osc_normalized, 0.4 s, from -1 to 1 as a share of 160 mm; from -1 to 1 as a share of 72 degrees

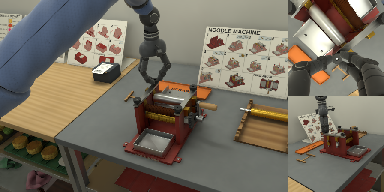R 564 -734 186, 0 0 -100, -21 98 0, 16, tips 0 -20 175, 15 19 177, -15 18 177. Base. Camera -506 -666 760, 85 -1 -52, -7 -99 -11

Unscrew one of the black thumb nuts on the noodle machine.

[0.012, 0.006, 0.002, -0.004, -0.004, 0.606, 0.99, 0.000, -0.004, 0.008, 0.000, 0.005, 0.006, 0.000, 0.000, 0.000, 0.000, 0.000, 0.000]
